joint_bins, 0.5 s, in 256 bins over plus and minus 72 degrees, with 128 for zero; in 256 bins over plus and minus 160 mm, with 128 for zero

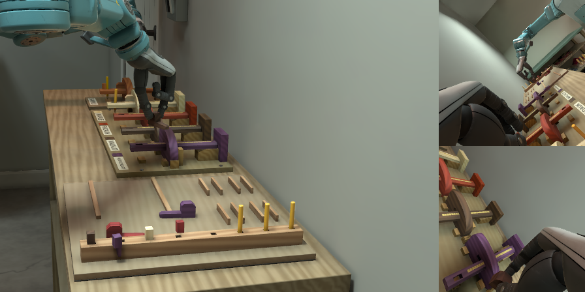R joints 120 60 -111 128 66 -57 55, 474 -193 128, 1 0 -100, 92 38 1, 3, tips 15 34 124, 16 59 126, 7 45 64. L joints 64 53 -37 70 130 -88 -74, 522 289 164, 4 -53 -85, -6 85 -53, 5, tips 15 -37 124, 21 -56 125, 4 -57 125. Torso joints 271. Base. Camera 220 -1396 424, 30 91 -28, 95 -30 4

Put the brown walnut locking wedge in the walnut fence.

120 101 135 108 169 150 56 0 128 128 128 128 128 128 128 128 128 128 128 128 128 128 128 128 14 128 128 128 128 128 128 128 128 128 128 128 128 128
